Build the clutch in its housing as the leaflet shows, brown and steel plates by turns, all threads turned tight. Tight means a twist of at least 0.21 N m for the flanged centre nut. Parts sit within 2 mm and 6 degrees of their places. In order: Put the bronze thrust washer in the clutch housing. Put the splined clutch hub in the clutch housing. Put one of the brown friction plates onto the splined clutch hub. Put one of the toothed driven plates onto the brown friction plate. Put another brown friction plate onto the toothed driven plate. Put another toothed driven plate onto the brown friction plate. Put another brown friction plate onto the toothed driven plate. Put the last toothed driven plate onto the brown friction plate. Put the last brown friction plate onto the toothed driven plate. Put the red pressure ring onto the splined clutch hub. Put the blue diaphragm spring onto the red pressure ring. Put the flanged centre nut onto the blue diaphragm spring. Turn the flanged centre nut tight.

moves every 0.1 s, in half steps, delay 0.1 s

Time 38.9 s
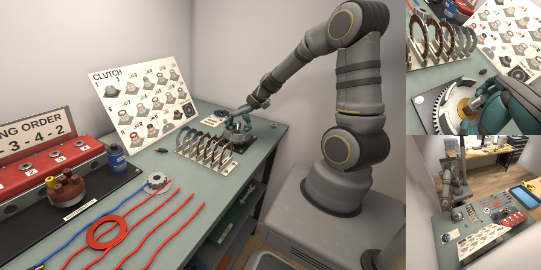C530 R541597429504598482405509529030t513510591i513567591m506538565e584500375

R496488502m500500499
R496474502i499507500m499499498
R496462502t500500499i499506500
R498458500t499500500i500499500
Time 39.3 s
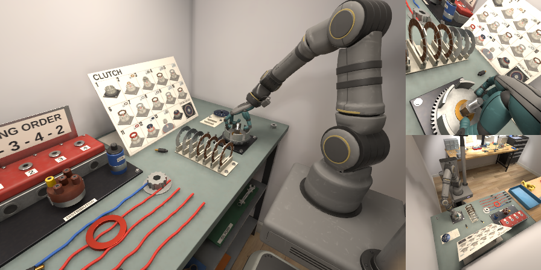C530 R541594430504598482405509529032t514510591i512572591m505537563e584499374

R500458500i501496500
R500462500t499500500i501495500
R500476502
R500488502
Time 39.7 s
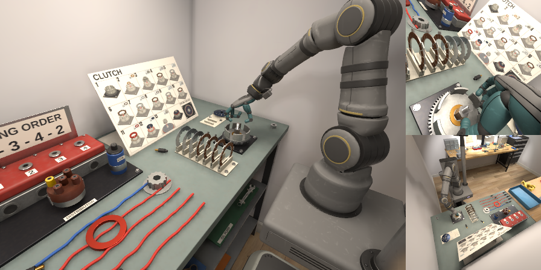C530 R541587429504598482405509530030t513510591i513569591m505536562e585498370

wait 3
Rt500500501i499501502
Rt501497506i499505507
Rt502490511i499513512
Rt499483511i500516510
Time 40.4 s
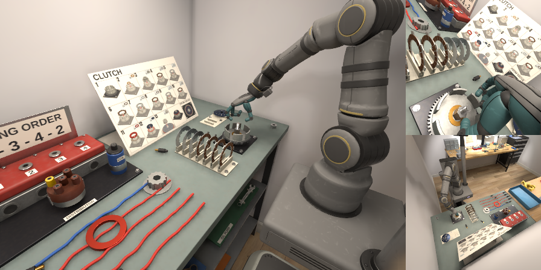C530 R541586430504598482405509530030t513510591i513569593m505536562e586498370

Rt499483507i501512505
hold
Rt500496500i501503500
Rt500498500
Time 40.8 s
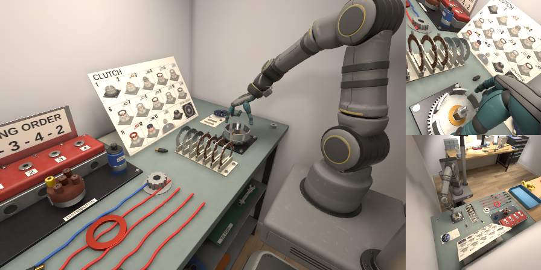C530 R541586430504598482405509530058t513491604i513587604m505536562e586498370

hold
hold
R479486487492494503500t500506501i500495501
R458472473484490505500
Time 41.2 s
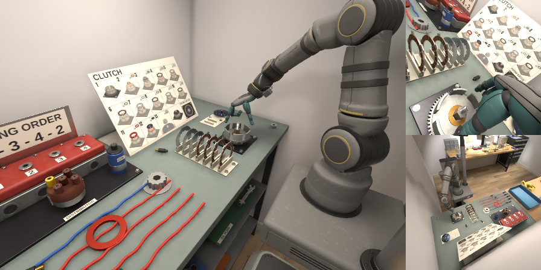C530 R541586429504598482405509529061t513489603i513589604m505536562e586498370

R426466453478486508500t500506501i500496501
R406470441478488508500t500502501i500496501
R393476429480488507500t500505502i500492502m500500498
R388480426484490505500t500501500i500499500m500501500
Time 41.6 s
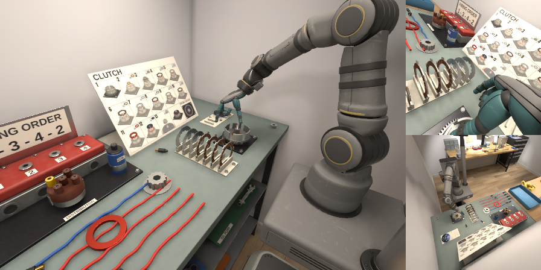C530 R527581420502596471403508521051t513495605i513582606m505536562e584498370

R386484426484490505500t500503501i500497501m500500499
R386488426486490505500t500504501i500496501m500500498
R386494424484490507500i500495501
R388498422486490507500i500496500m500500497
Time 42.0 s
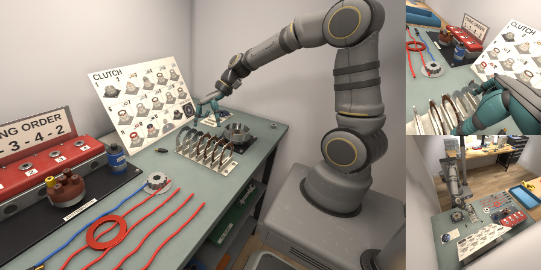C530 R507578406502592462401507514045t513499606i513577607m505537560e579499370

R388508422484492507500m500500497
R390516424484492507500
R392526425482490507500m500500497
R401532427482488507500
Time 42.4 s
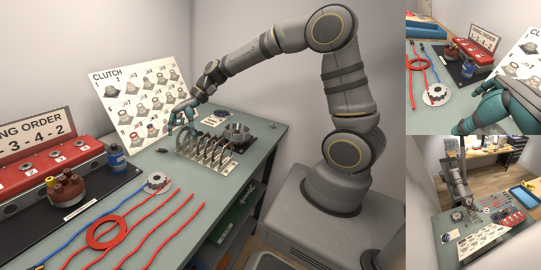C530 R489579394501589454400505508042t513501606i513574607m505537557e571502374

R421536439480488507500m500500498
R447536456482490507500m500501498
R472526476488494507500
hold
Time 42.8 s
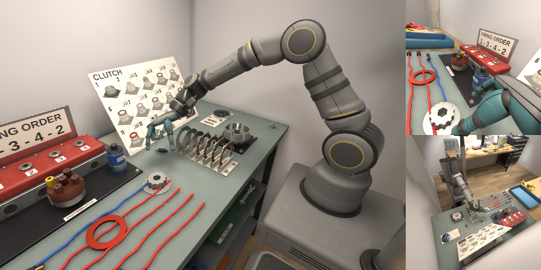C530 R473586381501583444400501499042t513502606i513575607m505537554e561510379

hold
hold
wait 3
R502498502
hold
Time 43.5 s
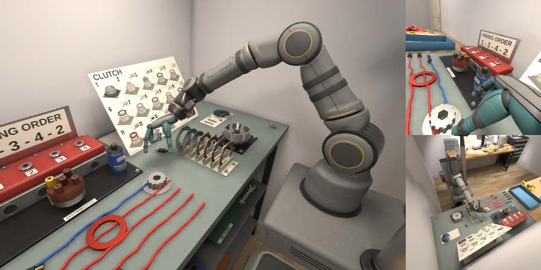C530 R473586380500582443400500499042t513502606i513575607m505538554e560511380

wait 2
R501522482t500494498i500504499m500499509
R503546462t500496498
R504562448500498498500t500498498
R504562448t500501499
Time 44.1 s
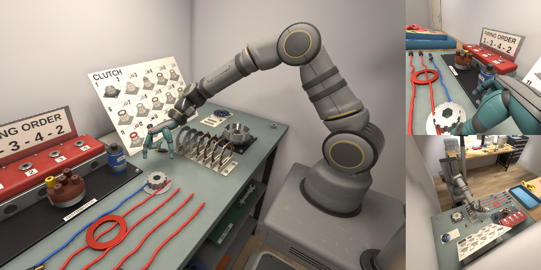C530 R473591376500582443400500499046t513498605i513578606m505536562e560511381

R503550458t500502500i500497500m500500499
R502536470i499500500m501500500
R501528480m501500500
R501522484m500500501
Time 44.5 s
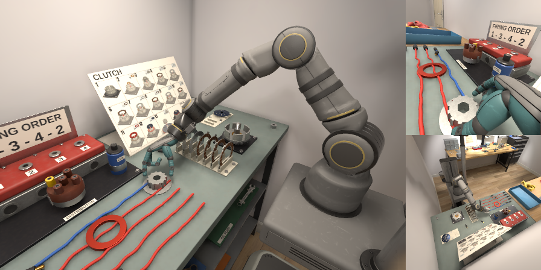C530 R473600369502582443400501498044t513500605i513577606m505537562e557514381

R501514490i500501500
hold
R500500500
hold
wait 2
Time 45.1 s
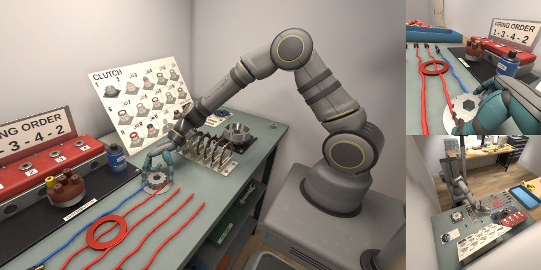C530 R473603367502582443400501498045t513500605i512579606m505537563e556515382

Rt499501500i500499500
Rt499507500i500493500
Rt500511500i501490500
Rt500510500i500490500
Rt500501500i500499500
Rt500501500i500499500m500500499
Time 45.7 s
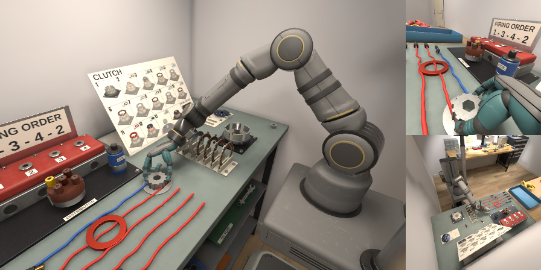C530 R473603367502582443400501498034t512508605i513572606m505537563e556515382

Rt501505500i501494500m500500497
Rt501509499i501490499
R500496502m500500497
R500478502t501513499i501488499m500500497
R500460502t501514499i501487499
R502464500m500500497
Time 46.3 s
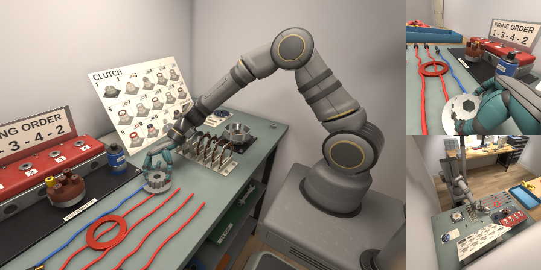C530 R473602367502582443400501498031t513509605i513569605m505537559e557514382

R502480500
R500492500498500500500
Rm500500498
hold
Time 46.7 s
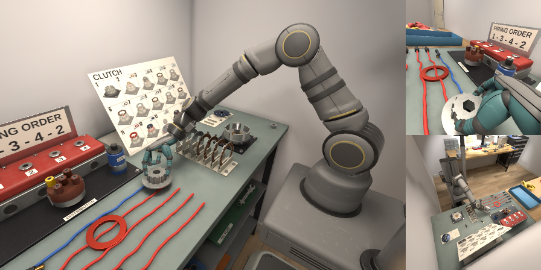C530 R473597367501582443400501498030t513510605i513569605m505537556e558512380

R502494504500502500500
R513468511502510500500m500501498
R526438524504518502500
R549416545506524500500
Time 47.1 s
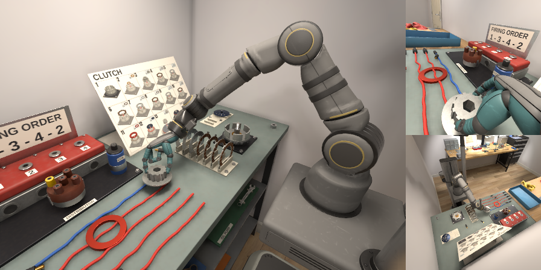C530 R474596367500582443400501500031t513510605i513569605m505537554e559511379

R571412565506524500500
R588420580506524498500
R596430587504522498500
R601442593504520498500
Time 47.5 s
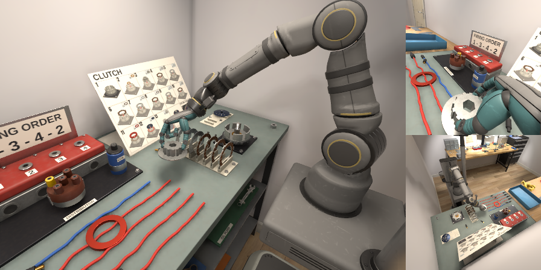C530 R487579380491584447402500517031t513510605i513569606m505538553e573501371

R603454597504520498500
R605468599504518498500
R607480599504518498500
R607490601504520498500
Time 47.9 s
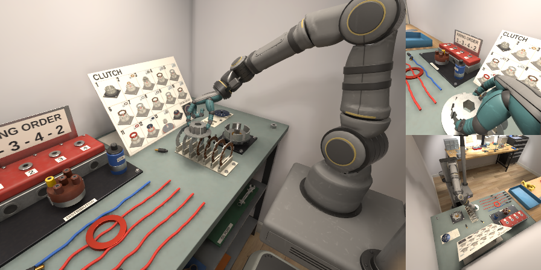C530 R505572397485586451404500529031t513510605i513569606m505538553e583496363

R609500600504520498500
R609508600504520496500
R607514601504522496500
R605520597506526496500
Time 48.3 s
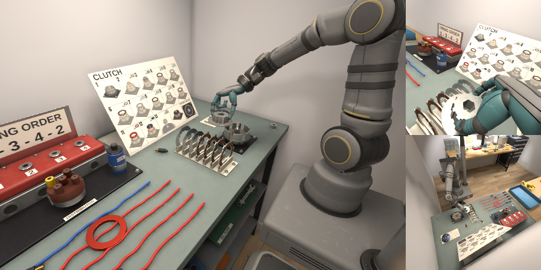C530 R524572415480587455409501541031t513510605i513569606m505538553e586496364

R597526589506528496500
R571534565506526496500
R543538539504522496500
R519528515
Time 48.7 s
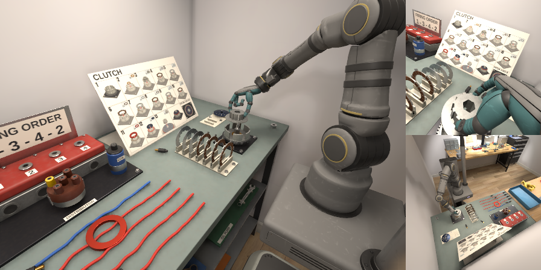C530 R540577429475589461417501556031t513510605i513569606m505538553e588497369

hold
hold
R498500500
hold
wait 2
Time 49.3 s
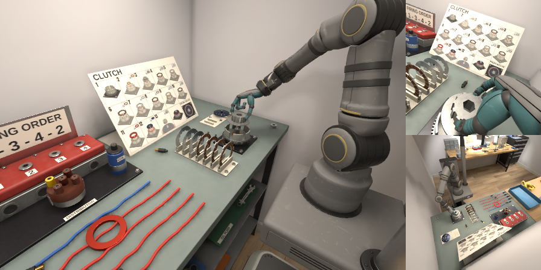C530 R541580431475589463419501559031t513510605i513569606m505538553e588497370

R498498500
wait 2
R498512500502502500500
R500526498504502500500
R500536498506502498500
R500536498
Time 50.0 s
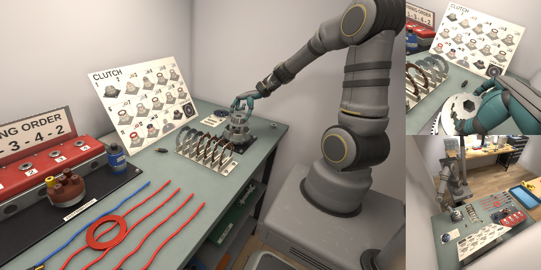C530 R541581430474590464419501559031t513510605i513569606m505538553e588497370

R500524498
R500510500
hold
hold
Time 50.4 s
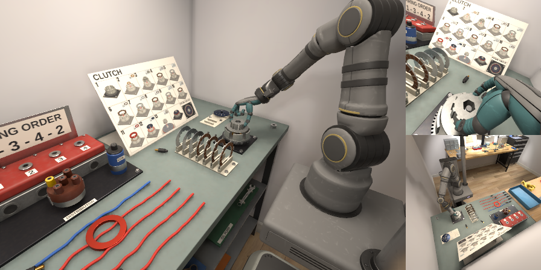C530 R541587430475591466420500560031t513510605i513569606m505538553e587498372

R500498502502500498500
hold
hold
hold
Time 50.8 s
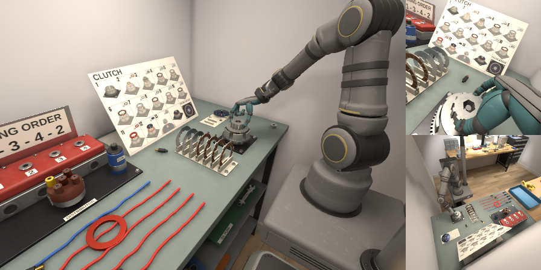C530 R541587430476591467420501560031t513510605i513569606m505538553e587498372

R502498502502498500500
R502498500502498498500
R502502500
R500506500
R498508502
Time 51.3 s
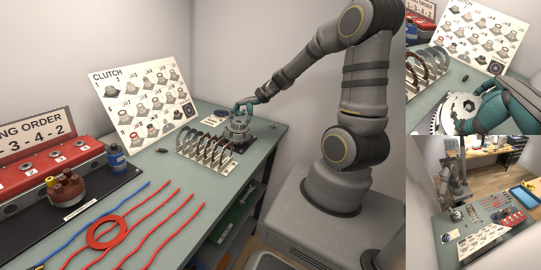C530 R541587430477592467419501559031t513510605i513569606m505538553e587498371

R498508502
R500508500
R500508500
hold
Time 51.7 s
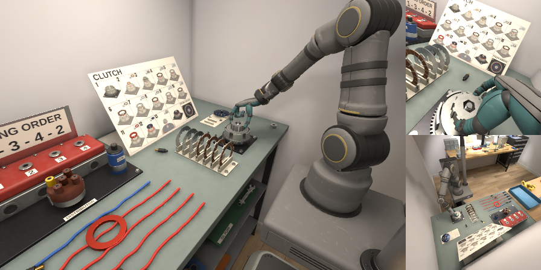C530 R541589430477592467419501559031t513510605i513569606m505538553e587498372

hold
hold
R500508500
R500516500
R500522500
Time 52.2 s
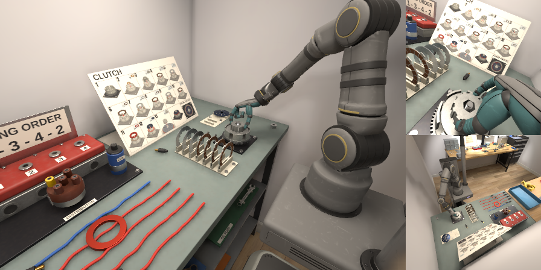C530 R541589430477592467419501559031t513510605i513569606m505538553e587498373

R500520502
R500514502
hold
R500500500
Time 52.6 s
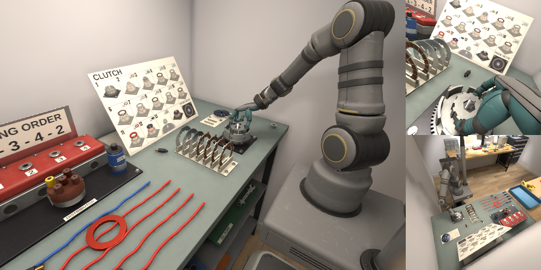C530 R541594430477592467419501559031t513510605i513569606m505538553e587499375

hold
hold
Rt501506500i500494500
Rt500499500i500499500
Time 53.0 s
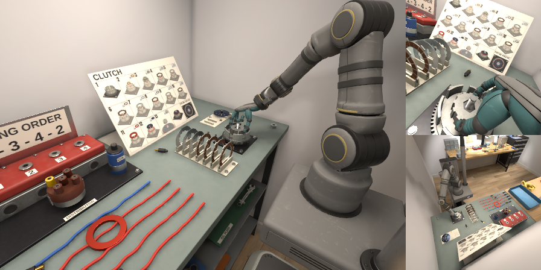C530 R541594430477592467419501559031t513510605i513569606m505538553e587499375

Ri500501500
Rt500499500i500501500
Rt500498500i500502500
Rt500497500i500503500
Rt500494500i500506500m500499503
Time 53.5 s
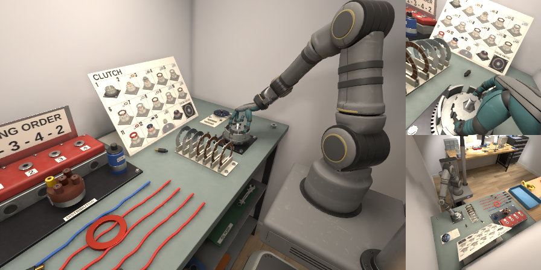C530 R541594430477592467419501559035t513507605i513572606m505538553e587499375

Rt500495500i500504500m500499506
Rt500497500m500499506
Rm500500505
R500490500500502500500t500503500i500497500m500500504
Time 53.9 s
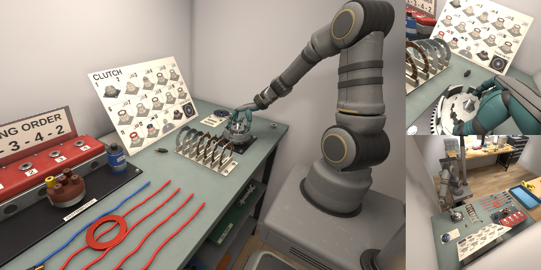C530 R541594430477592467419501559041t513503605i513576606m505536558e587499375

R500474500498504498500m500500503
R498460500496512496500t500508500i500492500
R498456500493524490500t500509500i500490500
R498456496489538485500t500509500i500490500
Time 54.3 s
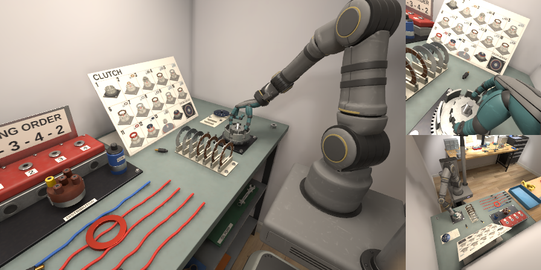C530 R541589430477591467422503563033t513508605i513571606m505536562e587498372

R497452492486548479500t500508500i500489500
R497454490484556477500t500509500i500487500
R495458486482562475500t500510500i500493500
R493468482480564475500i500495499
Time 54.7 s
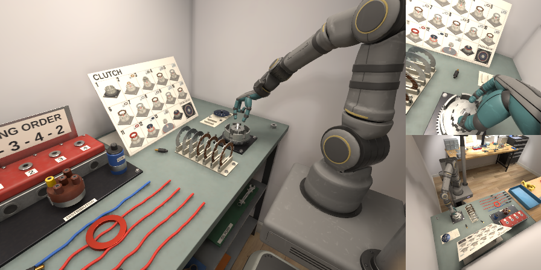C530 R541581429479592466446518582016t513518605i513557606m505536562e589495361

R493476480480566473500t500505498i500493498
R492484476480566473500t500502500i500497500
R492490474482566473500t500502499i500499500
R492492471482566473500t500506499i500497499m500500499
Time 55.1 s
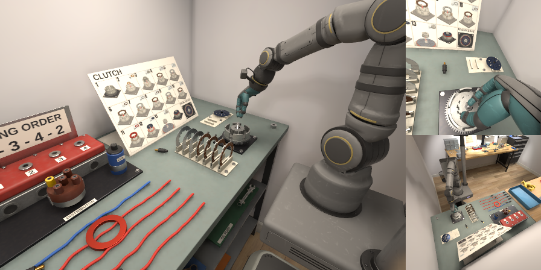C530 R540577424479591463486535593007t513525604i513551605m505536562e590495354

R492494469482566473500t500501500i500499500m500500501
R492496469480566473500t500503499i500496499m500500499
R490496467480566473500t500498501i500502501m500500501
R489494465480564473500
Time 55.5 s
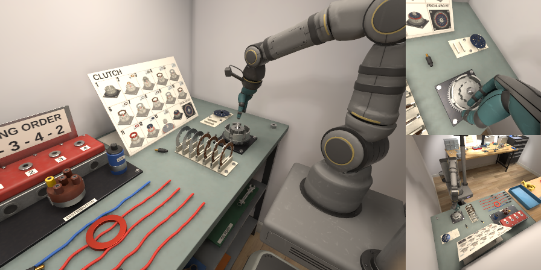C530 R538575418479590461529544585002t513528604i513549605m505536562e589495355

R489494465480564473500
R489494465480564473500
R491496465480564473500
R489496465480564473500
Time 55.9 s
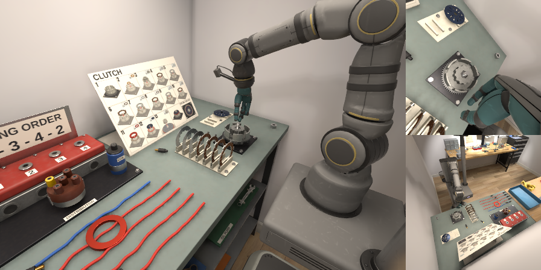C530 R537575412478589459563545564006t513526605i513552605m505536563e585495360

R489496465480564473500
R490496467480564473500
R492496469482564473500
R492498471480564473500
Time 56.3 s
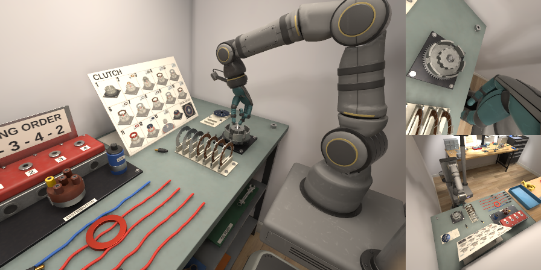C530 R535574405475587458591536522006t513526605i513552605m505536563e580497366

R492500472480564473500
R492502476480564473500
R495504480482564473500
R495506482482562475500
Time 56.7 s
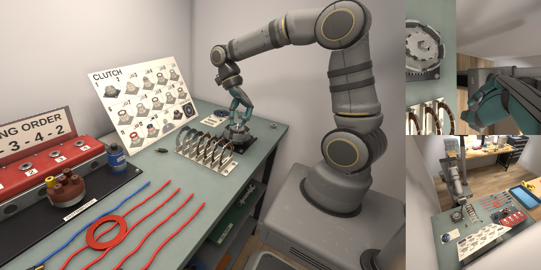C530 R533574400473587458596520481006t513526605i513552605m505536563e575500372

R497508488482556477500
R497508492485546481500
R498508496489536487500
R498504496493524490500e503506514
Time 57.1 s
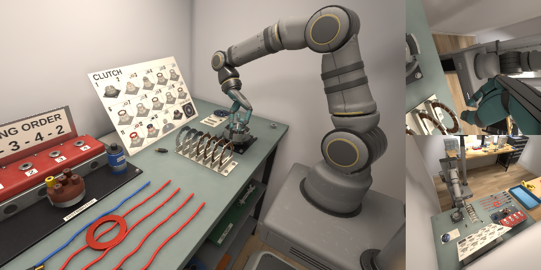C530 R533575398472587459586504448006t513526605i513552605m505536563e573503376

R500502498
hold
hold
hold
R493520492
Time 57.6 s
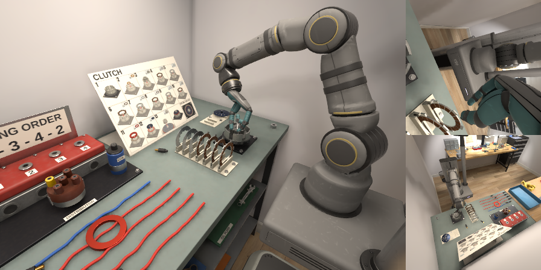C530 R532576397471587459581500442006t513526605i513552605m505536563e573503378

R487538487500502502500
R485542483
R489534487
R491526489
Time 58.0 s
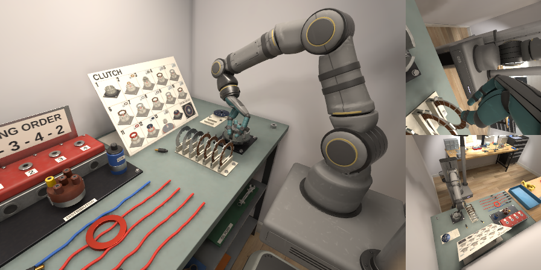C530 R531581395470586460581501441006t513526605i513552605m505536563e572504379

R491522491
R494514494
R498506498
hold
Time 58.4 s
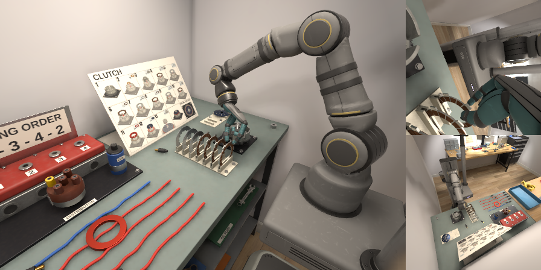C530 R529585393470586460581501441006t513526605i513552605m505536563e571505379

hold
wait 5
R502500502t500506500i500495500
hold
Rt500506500i501494500
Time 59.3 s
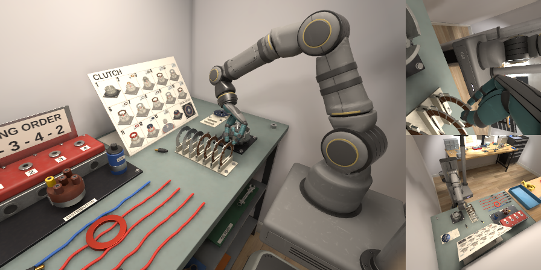C530 R529585393470586460581501441004t513527605i513551606m505536563e571505379

Rt500506500i501494500
Rt500506500i501495500
Rt500502499i500497499
Rt501506497i501493497m500500498
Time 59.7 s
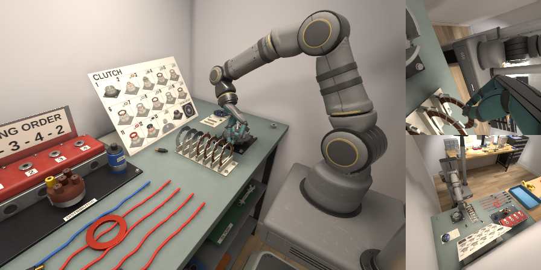C530 R529585393470586460581501441000t513533605i514546606m505536563e571505379

Rt501508497i501493497m500500497
Rt501509497
Ri501496498m500500497
R498490500i501496498m500500497
R498476500
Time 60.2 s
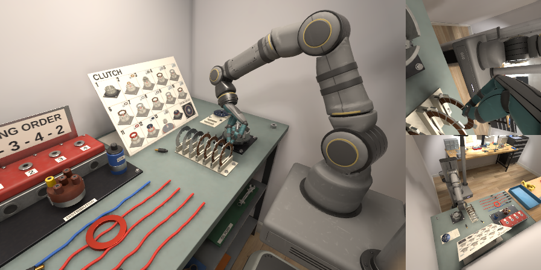C530 R529585393470586460581501441000t513532605i514543605m505536560e571505379

R500462500m500500497
R500456502
R500464502
Rm500500498
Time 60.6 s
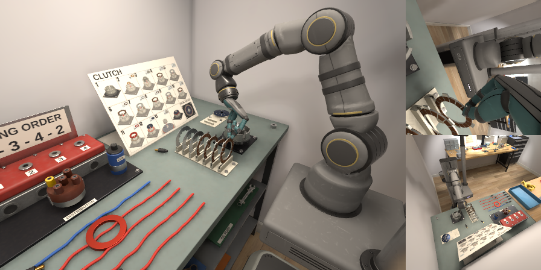C530 R529580393470587460581501441000t513532605i514542605m505537556e572504377

R500492500
hold
Ri500497498m500501499
hold
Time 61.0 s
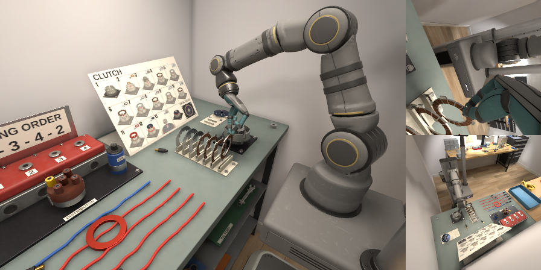C530 R529577393470587460581501441000t513532605i515542605m505537554e573503377

R500482502502500504500
R500450502507500510500
R504414506513498519500
R511388511520498529500
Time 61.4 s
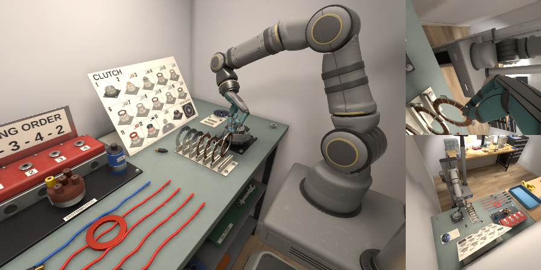C530 R529574393468586461581504441000t513532605i514542605m505537554e574502375

R522396525527498538500
R535430540531498548500
R546476559536498554500
R555516572538500557500
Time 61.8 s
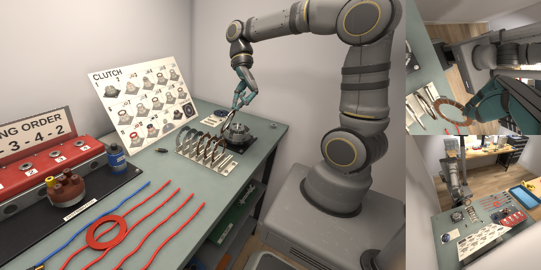C530 R532556398449582474578530445000t513532605i514542605m505537554e583496363

R560542580540500557500
R564556584540500557500
R562560584540498557500
R558562580540498557500
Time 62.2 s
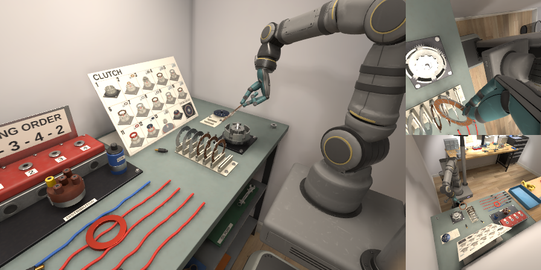C530 R540560410425566489562564455000t513532605i514542605m505537554e590495355

R549566571538498557500
R540570557538500555500
R529568540533500548500
R518564525529500538500
